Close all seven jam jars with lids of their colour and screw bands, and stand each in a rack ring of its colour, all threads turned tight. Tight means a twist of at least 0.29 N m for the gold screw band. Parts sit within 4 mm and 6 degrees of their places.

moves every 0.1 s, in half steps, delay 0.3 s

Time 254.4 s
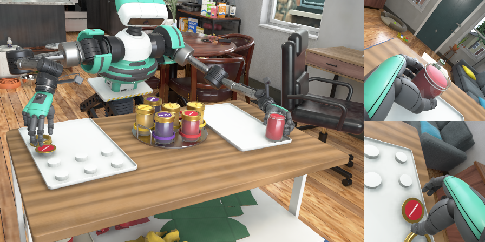C522 R396631522501600500488500401072t515503625i524590626m506591625r490540566l478539560e346596613 L591632573456524413411501546059t516490625i521415625m504415625r488416621l473419609e548624699

hold
R503498499 Lt500459489
hold
hold
R502500501
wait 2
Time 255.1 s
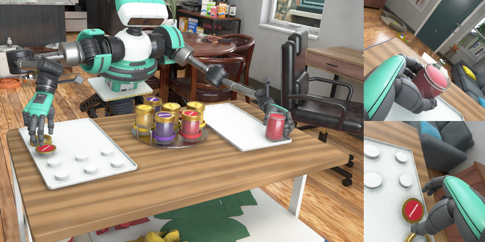C522 R396631522501600500488500401072t515503625i524590626m506591625r490540566l478539560e347596613 L591632573456524413411501546059t516490625i521416625m504415625r488416621l473419609e548624699

R500504500
R500512500
R499524502
R499532502 L500500500
R499534502
R500528500
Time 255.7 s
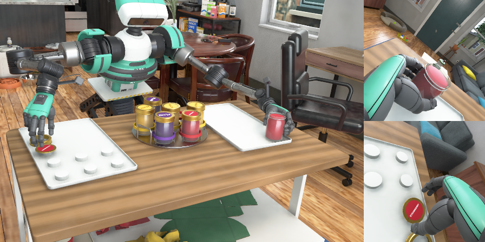C522 R396632522501600500488500401072t515503625i524590625m506591625r490540566l478539560e346596613 L591632573456524413411501546059t516490625i521416625m504415625r488416621l473419609e548624699

R500520500
R500512500
Lt499459489m501514498
hold
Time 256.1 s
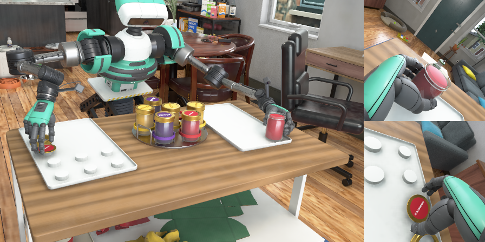C522 R396639522501600500488500401072t515503625i524590626m506591625r490540566l478539560e346596614 L591632573456524413411501546059t516490625i521416625m504415625r488416621l473419609e548624699

Rt500501500i500498500m500497500
Rt500504500i500496500m500495500
Ri500496500
Ri500495500m501495500
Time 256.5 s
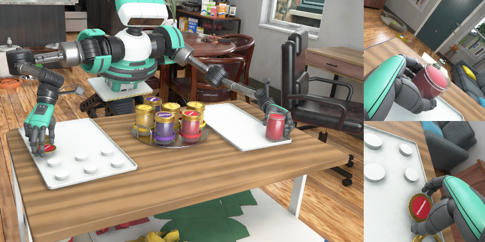C522 R396640522501600500488500401072t515503625i524590625m506591625r490540566l478539560e346597614 L591632573456524413411501546060t515490625i521416625m504415625r488415621l473419609e548624699

Rt500503500i500495500m501495500
Rt500503500
Rt500503500m500498500
Rt500501500l500500499
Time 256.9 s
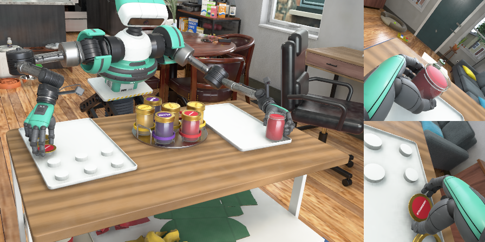C522 R396640522501600500488500401064t515507625i524586625m506586625r490540566l478539560e346597614 L591632573456524413411501546060t514490625i521416625m504415625r488415621l473419609e548624699

Rr500500498
Rl501500498
Rt500502500
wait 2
R502494501r500501499 L501492503t501459489r500506500
R502488504 L500484504
R512478515498496499500 L493470507498502499500
R523472527498492499500 L480458513498504499500
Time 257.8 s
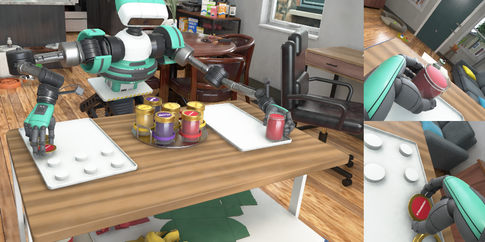C522 R396640522501600500488500401060t515507625i524583626m507583625r490540564l479539558e346597614 L591632573456524413411501546060t514490625i521415625m504415625r488415621l473419609e548624699

R543466548500486500500 L457452527498510499500t505459489r500506500
R558466565502482501500e496510507 L436456540500514500500e528492568
R571464578500478500500 L421462549500520500500e525494575
R577464584500476500500 L413464554497522501500e521494575
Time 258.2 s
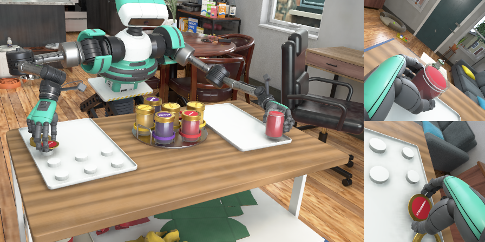C522 R399637524501600499491499400060t515507625i524583626m507583625r490541563l479539558e345597615 L590628574455524414412501547059t512489624i521416625m504414625r487414622l473419609e550623702

R577466587502476501500 L408466555498522499500e516496572
R578466585502476501500 L407466557500522500500e512494567
R580466587501476498500 L405466556500522500500e507494559
R580464587501474498500 L407466557500524500500e505490555
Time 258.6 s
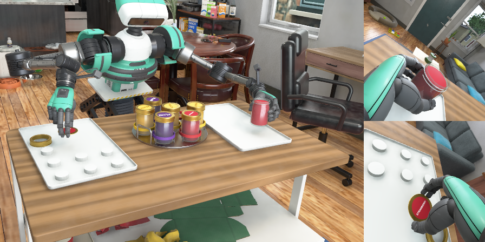C522 R412630539501600499505499400060t515507625i524583626m507583625r490541563l479539558e344599616 L575621584445524420418501557059t513489624i521416625m504414625r487415622l473419609e555622716

R579464588501474498500 L405466556498524499500t505459489e504488550
R577464587502476501500 L408464555498522499500
R578466585502476501500 L406468554500522500500
R580466587501476498500 L406472554500524500500
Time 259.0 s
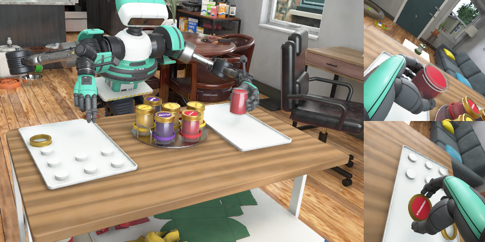C522 R428623556500600499522499402060t515507625i524583626m507583625r490541563l479539558e346596614 L555616595434524429427501568059t513489624i521416625m504414625r487415622l473419609e557620729

R580468587501474498500 L405482556500524500500
R579470588501474498500 L406490554498522499500
R580476587502476501500e555438466 L409506554498522499500
R579482588502476501500e562432470 L410520552499524502500e493500533
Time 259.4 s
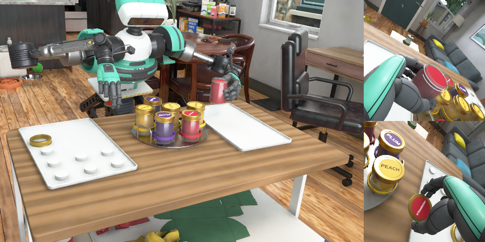C522 R444616574500600499538499408060t515507625i524583626m507583625r490541563l479539558e352588607 L536610607424524440438501578059t514489624i521415625m504414625r487415622l473419609e557617738

R582490588501476498500e568434475 L414540550500524500500
R582496590501476498500e574438476 L418550547500522500500t505459489m500515497
R581504589501476498500e584444480 L421558547500522500500
R581504589501474498500e591446487 L427558544500520500500
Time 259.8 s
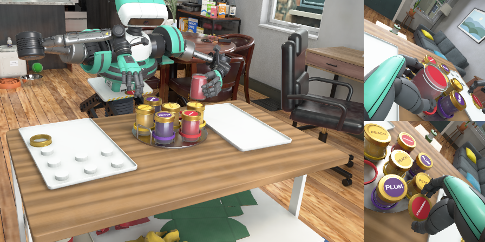C522 R460612591499600499554499416060t515507625i524583626m507583625r490541563l479539558e363576601 L518612618416524452450501587059t514489624i521415625m504414625r487415622l473419609e556617746

R582508590501474498500e596450490 L441558533500516500500
R581508589501476498500e602456496 L456554524500512500500
R578508583501478498500e599464501 L474544514
R569508575501478498500e588474506 L490534508501504498500
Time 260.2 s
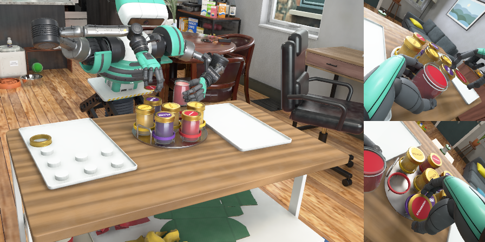C522 R477612609500600499567499426060t515507625i524583626m507583625r490541563l479539558e380564597 L501623628410524464464501593059t515489624i521415625m504415625r487415622l473419609e554620751

R550506556501484498500 L499520502
R532502535501490498500 L500510500
R516500515
hold
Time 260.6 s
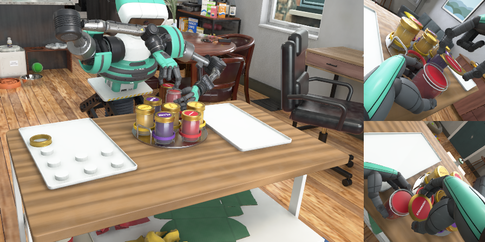C522 R492614626500600499578500438060t515507625i524583626m507583625r490541563l479539558e400556597 L495633632408524469469501595059t515489624i521415625m503415625r487415622l473419609e551625752

R500500500 L503504499
Lt500459489m500513498r501505499
hold
hold
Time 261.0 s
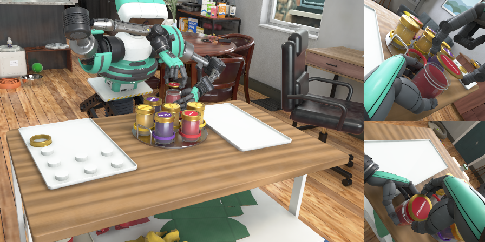C522 R497614631500600500581499441060t515507625i524583626m507583625r490541563l479539558e406554598 L495634632408525470469501595059t518490625i521415625m504415625r487416622l473419609e551625752

Lt498459489r500505500
R499500497
hold
hold
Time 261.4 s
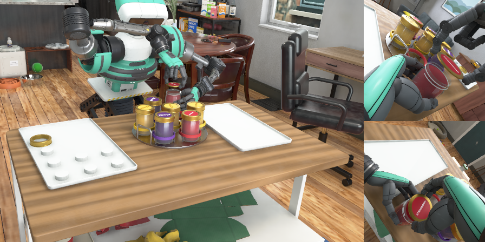C522 R496614631501600500581499441060t515507625i524583626m507583625r490541563l479539558e406555598 L495634632408525470469501595059t518490625i521416625m504415625r487417621l473419609e551625752

hold
R501504498
R501510498499498502500
R501520498 Lt498459489m501513498
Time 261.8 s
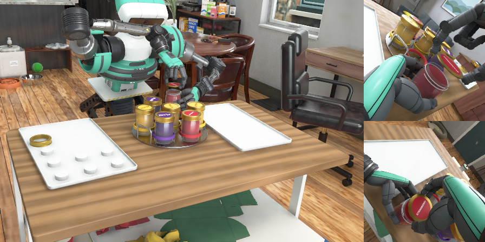C522 R496614631501600500581499441060t515507625i524583626m507583625r490541563l479539558e406555597 L495634632408525470469501595059t517490625i521416625m504415625r487416622l473419609e551625752

R500526500
R500526500
R500524500
R501516498
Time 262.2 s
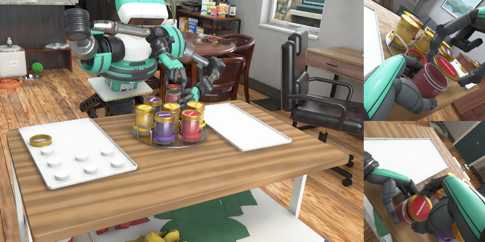C522 R496617631500600499581500442060t515507625i524583626m507583625r490541563l479539558e406555597 L495634632408525470469501595059t516490624i521416625m504415625r487416622l473419609e551625752

R500510500t500501500
hold
Rt500499500i500501500m500501500
R501500498i500502500m500502500
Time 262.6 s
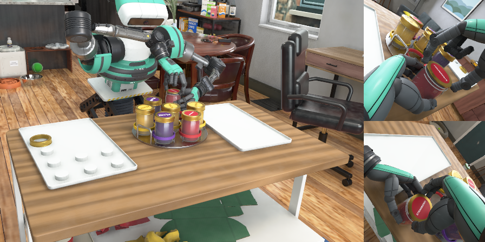C522 R496621631500600499581500442060t515507625i524583625m507583625r490541563l479539558e408557596 L495634632408525470469501595059t515490624i521416625m504415625r487416622l473419609e551625752

Rt500498500i500503500m500503500
Rt500497500i500503500m500503500
Rt500495500i500504500m500504500
Rt500497500i500505500m500505500r500500501l500500501
Rt500499500r500500502
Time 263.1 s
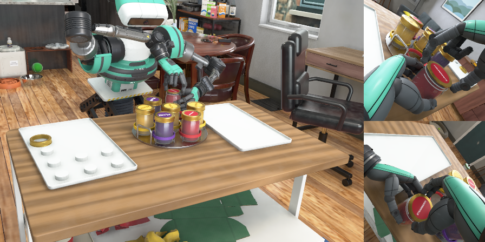C522 R496621631500600499581500442064t515506625i524585626m507585625r490541563l479539558e408557596 L495634632408525470469501595059t515490624i521416625m504415625r487416622l473419609e551625752

hold
Rl500500501
Rr500499501
R500500500
hold
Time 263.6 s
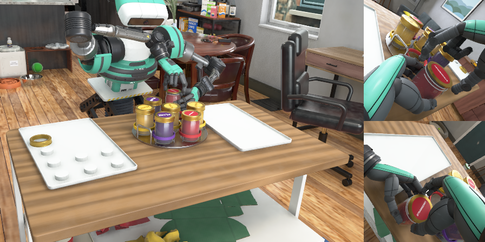C522 R496621631500600499581500442072t515503625i524590626m507591625r490541565l479539559e408557596 L495634632408525470469501595059t515490624i521416625m504415625r487416622l473419609e551625752

hold
R498492499 Lt498459489r501505500
R496486495t500497500i500504500m500503500
R484476485500498500500e467496500
R466472471500496500500e439502499
R440470452500494500500
R422474436500492500500
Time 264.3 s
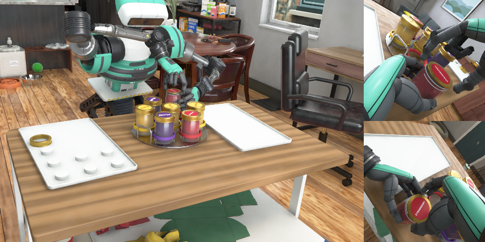C522 R496620630500600499581499442074t515502625i524591626m507591625r490540566l479539559e407557596 L495634632408525470469501595059t515490624i522416625m504415625r488416622l473419609e551625752

R412474425500490500500 L499502502500500500500
R406478424500490500500
R405482423499490502500
R403486422499490502500
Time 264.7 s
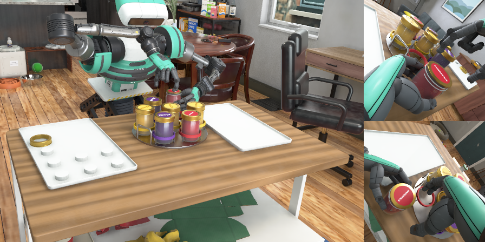C522 R485614621501600499584499445078t515500625i524594626m507593625r490540566l479539559e389561595 L496634632408525470469501595059t515489624i522415625m504415625r488415622l473419609e551625752

R404494420499490502500
R404502420500490500500 L500504500
R405510423500490500500
R405518423499490502500
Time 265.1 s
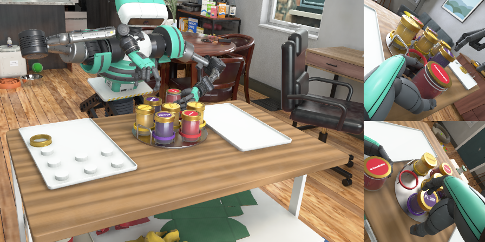C522 R466611606501600499587499451079t515500625i524594626m507593625r490540566l479539559e362578601 L495633632408525470469501595059t515489624i522415625m504415625r488415622l473419609e551625752

R405524423499490502500e454566561
R406530421499490502500e466560554
R407530422499488502500e477550544
R406532424499488502500e483534539
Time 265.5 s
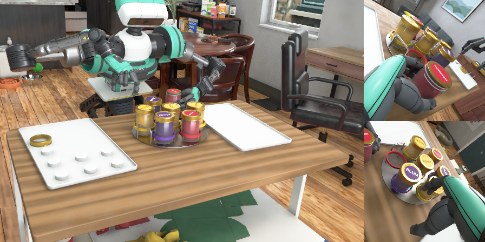C522 R447613590502600499591498458079t515500625i524594626m507593625r490540566l479539559e346594613 L495634632408525470469501595059t515489624i522415625m504415625r488415622l473419609e551625752

R405532425499490502500e488526530
R406532424499490502500e490518522
R406530424499490502500e495508511
R408530425500490500500e501506503
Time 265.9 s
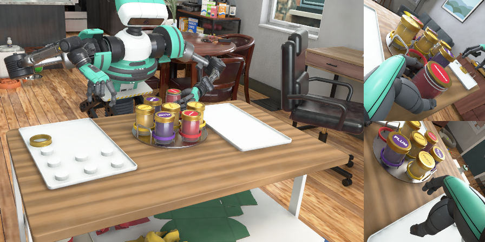C522 R428619574502600499594498465079t515500625i524594626m507593625r490540566l479539559e340604623 L495634632408525470469501595059t515489624i522415626m504414625r488415622l473419609e551625752

R406530424500490500500e504500493
R408530425499490502500e506492487
R414530431499490502500e507486481
R424526437499490502500e510482478
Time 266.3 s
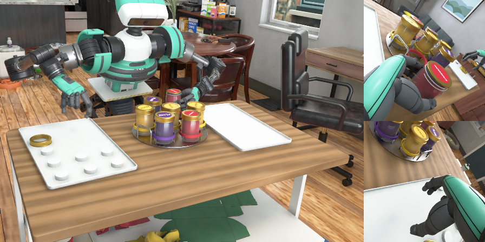C522 R409625559502600499596498471079t515500625i524594626m507593625r490540566l479539559e339607626 L495634632408525470469501595059t515489624i522415626m504414625r488415622l473419609e551625752

R442520454
R461510468499496502500
R482502484
hold
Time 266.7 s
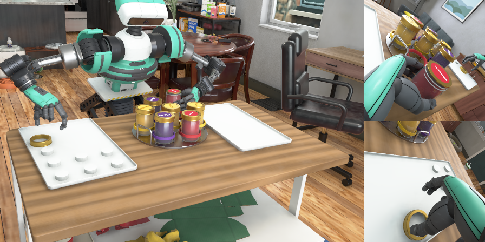C522 R391631545503600500598497478079t515500625i524594626m507593625r490540566l479539559e341605623 L495634632408524470469501595059t515489624i522415626m504414625r488415622l473419609e551625752

R502500501
hold
hold
Lt500460489m500514498
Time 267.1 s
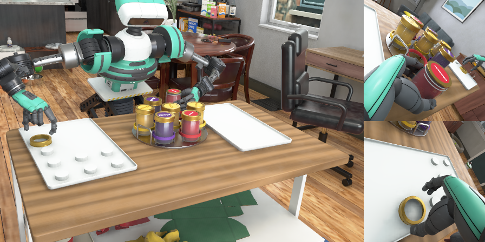C522 R386633540503600499598497480079t515500625i524594626m507593625r490540566l479539559e342603620 L495634632408525470469501595059t515489624i522415626m504414625r488415622l473419609e551625752

hold
hold
R501498503
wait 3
R500506500
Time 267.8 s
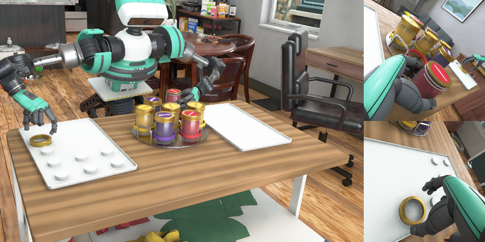C522 R386633541502600499598497480079t515500625i524594626m507593625r490540566l479539559e342603621 L495634632408525470469501595059t515489624i522415626m504414625r488415622l473419609e551625752

R500512500
R500524500
R500532500
R500534500
R500528500
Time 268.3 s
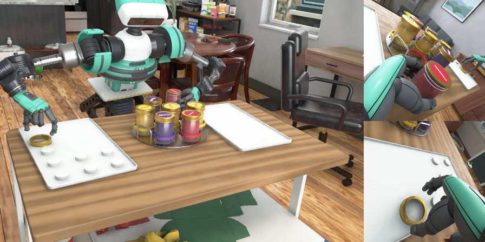C522 R386634541502600499598497480079t515500625i524594626m507593625r490540566l479539559e341603621 L495634632408525470469501595059t515489624i521415626m504414625r488415622l473419609e551625752

R500520500
R500510500
hold
hold
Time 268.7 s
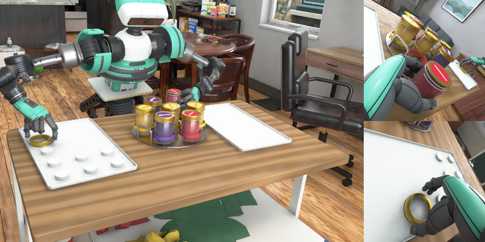C522 R386640541502600499598498480079t515500625i524594626m507593625r490540566l479539559e341604622 L495634632408525470469501595059t515489624i521415626m504414625r488415622l473419609e551625752

R502500501t500505500i500495500m500495500
Rt500510500i500490500m500489500
Rt500502500i500499500m500499500
Rt501507500i500498500m500497499r500501498l500500499
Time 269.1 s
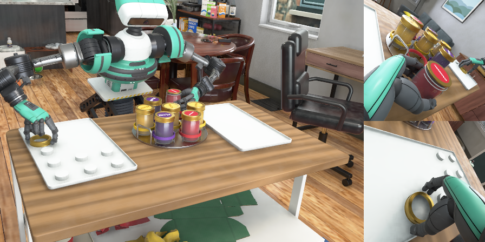C522 R386642540502600499598497480078t515500625i524594626m507593625r490540566l479539559e341604622 L495634632408525470469501595059t515489624i521415626m504414625r488415622l473419609e551625752

Rt501511500i499497500m500496499r500500497l501500497
Rt501513500i499494500m499493499
Rt500513500i499493500m499492500r500500497
Ri500493500r500500497l500500498
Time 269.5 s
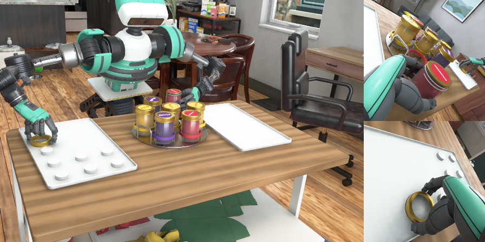C522 R386642541502600499598497480068t515506625i524589626m507588625r490540565l479539559e341604622 L495634632408525470469501595059t515489624i521415626m504414625r488415622l473419609e551625752

Rl500500498
Rt500513499r500500497l500500498
Rl500501498
R499498502m501493499r500501497l500501498
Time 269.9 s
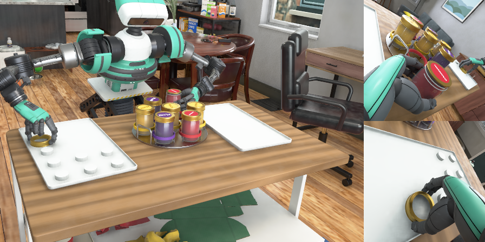C522 R386642541502600499598497480065t515507625i524587625m506587625r490540561l479539556e341604622 L495634632408525470469501595059t515489624i521415626m504414625r488415622l473419609e551625752

R499492502
R503484502500498500500l500501498 Lt500460489i499523497r499505499l501500500
R514472511500490500500r499501498
R530462524500480500500 Ll499500500
R553460543500464500500e506498490
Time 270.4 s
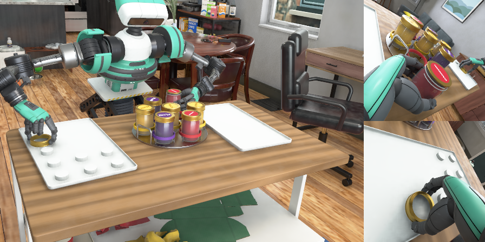C522 R386641541502600499598497480065t515507624i524587625m507587625r491541558l479540553e341604622 L495634632408525470469501595059t515489624i521415626m504414625r488415622l473419609e551625752

R572460558500452500500r500502499l500501499
R586462569500442500500
R593464574502436501500
R595466577502434501500
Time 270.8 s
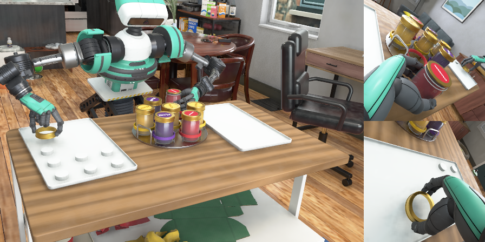C522 R392635545502600499600497493065t515507624i524587625m507587625r490541556l478541551e342603621 L495634632408524470469501595059t515489624i521415626m504414625r487415621l473419609e551625752

R595466577503434499500
R597464578503434499500
R597464578503434499500
R596464580501434498500
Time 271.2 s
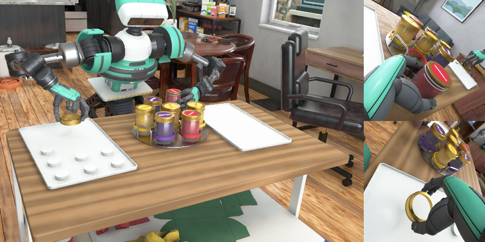C522 R410628560502600499594499535065t515507624i524587625m507587625r490543556l478542551e345598616 L495634632408524470469501595059t515489624i521415626m504414625r487415621l472419609e551626752

R595466577501434498500e563440453
R595466577500434500500e573430452
R595466577502434501500e584430454
R596472580503434499500e595434459
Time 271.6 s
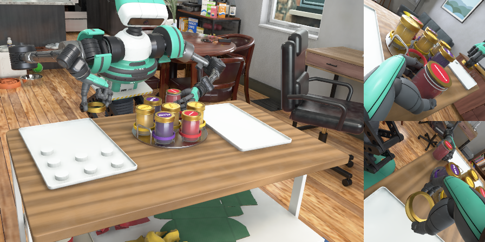C522 R429621575502600501568499573065t515507624i524587625m507587625r490543556l478542551e353589606 L495634632408524470469501595059t515489624i521415626m504414625r487415621l472419609e551626752

R597478578503436499500
R597486578501436498500
R599494579501436498500e625456478
R598498581501434498500e633462488
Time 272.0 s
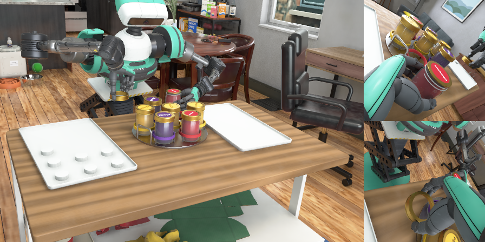C522 R448614591501600501528499596065t515507624i524587625m507587625r490543556l478542551e369575597 L495634632408524470469501595059t515489624i521415626m504414625r487415621l472419609e551626752

R599498579501434498500e643470499
R598500581501434498500e641482509
R598500581501436498500e644488523
R591502577499440497500e635494534 Lr501506500
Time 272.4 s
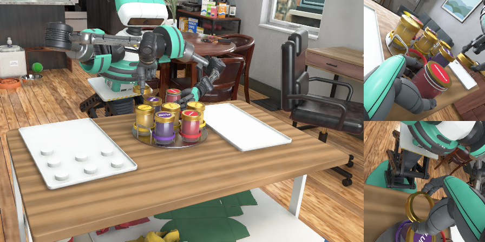C522 R467612607500600502482498598065t515507624i524587625m507587625r490543556l478542551e395566592 L495634632408524470469501595059t515489624i521415626m504414625r487415621l472419609e551626752

R582500569499446497500e619500540
R560500550500460500500e591500539
R541500533500474500500
R519498515
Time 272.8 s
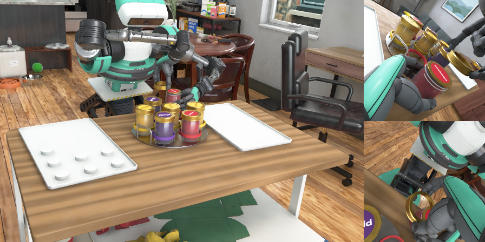C522 R487612623500600502441498581065t515507624i524587625m507587625r490543556l478542551e424563596 L495634632408524470469501595059t515489624i521415626m504414625r487415621l472419609e551625752

R506500506498496499500
hold
hold
hold
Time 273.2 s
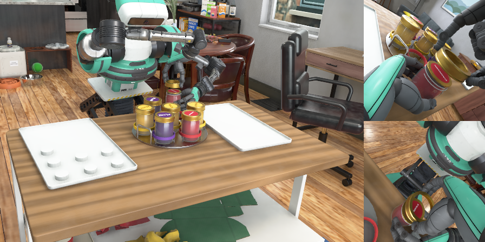C522 R496612631499600502426498567065t515507624i524587625m507587625r490543556l478542551e437563602 L495634632408524470469501595059t515489624i521415626m504414625r487415622l472419609e551625752

R501504498501500498500t501515499i499493500m499491499
R501510498t501516499
R499520497503500499500
R501526498
R501528498
